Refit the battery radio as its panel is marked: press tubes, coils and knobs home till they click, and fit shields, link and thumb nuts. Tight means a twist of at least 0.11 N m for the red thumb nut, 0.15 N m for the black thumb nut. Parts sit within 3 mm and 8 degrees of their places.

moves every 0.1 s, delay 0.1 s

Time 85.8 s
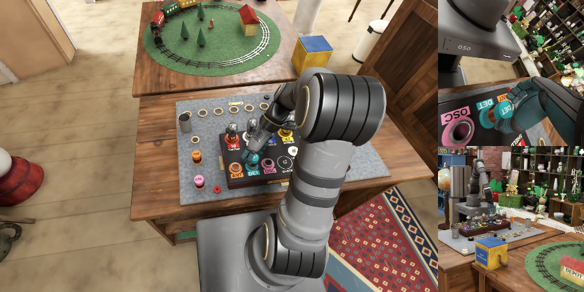C556 R525648337501600500422501438045t512510604i518568606m503568605e535554295 E491556

R446495513
R438511515i499500500
R436521515500500501500
R435524515
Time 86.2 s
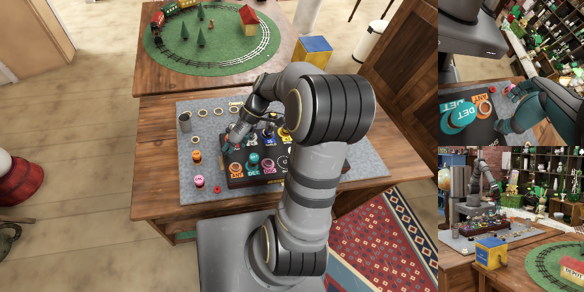C556 R507648342501600500422501438046t512510604i518568606m503568605e531556298 E491556

R436525515
R436525514
R442523513
R452520511
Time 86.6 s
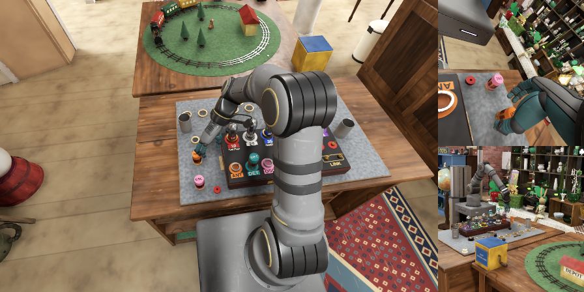C556 R486655346501600500422501438046t512510604i517568606m503568605e525562307 E491556

R469514507
R484508504
R495503502500501501500
hold
